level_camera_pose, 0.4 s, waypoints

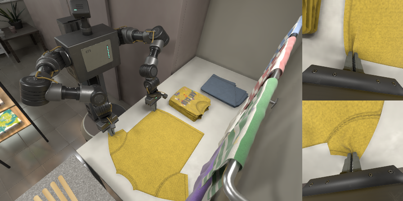R -195 814 514, 14 98 -11, -64 1 -77, 4. L 56 814 711, 13 98 -12, -64 0 -77, 5. Base. Camera 1649, 3 72 70, 100 -4 0
R451703379514598489436501423004 L514704428513598488436500423005 B500500500

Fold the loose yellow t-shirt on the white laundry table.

R451704378513599489436500423006 L513705427513598489436500423000
